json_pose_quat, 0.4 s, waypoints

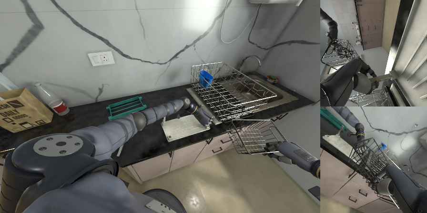R 512 -276 361, 25 14 -96, 67 69 28, 0, tips 14 51 122, 21 47 124, 4 52 126, -12 47 120, -27 52 109. L 646 -26 272, 63 -54 -56, 66 75 1, 2, tips 15 -34 124, 16 -57 125, 7 -45 62, -10 -43 56, -22 -42 51. Base. Head 30 46. Camera 120 40 846, 60 35 -72, 51 -86 0
{"right": {"position": [0.512, -0.276, 0.361], "rotation": [0.091, 0.379, 0.914, 0.114], "gripper": 0.000, "thumb": [0.014, 0.051, 0.122], "index": [0.021, 0.047, 0.124], "middle": [0.004, 0.052, 0.126], "ring": [-0.012, 0.047, 0.120], "little": [-0.027, 0.052, 0.109]}, "left": {"position": [0.646, -0.026, 0.272], "rotation": [0.441, 0.314, 0.826, -0.160], "gripper": 0.002, "thumb": [0.015, -0.034, 0.124], "index": [0.016, -0.057, 0.125], "middle": [0.007, -0.045, 0.062], "ring": [-0.010, -0.043, 0.056], "little": [-0.022, -0.042, 0.051]}, "base": [0.000, 0.000, 0.000], "head": [0.532, 0.800]}

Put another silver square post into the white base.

{"right": {"position": [0.512, -0.276, 0.362], "rotation": [0.092, 0.379, 0.914, 0.116], "thumb": [0.016, 0.061, 0.118], "index": [0.021, 0.043, 0.123], "middle": [0.004, 0.048, 0.123], "ring": [-0.012, 0.045, 0.120], "little": [-0.027, 0.051, 0.109]}, "left": {"position": [0.646, -0.027, 0.261], "rotation": [0.435, 0.312, 0.829, -0.163], "gripper": 0.000, "thumb": [0.019, -0.050, 0.119], "index": [0.019, -0.041, 0.119], "little": [-0.021, -0.042, 0.051]}, "head": [0.529, 0.799]}
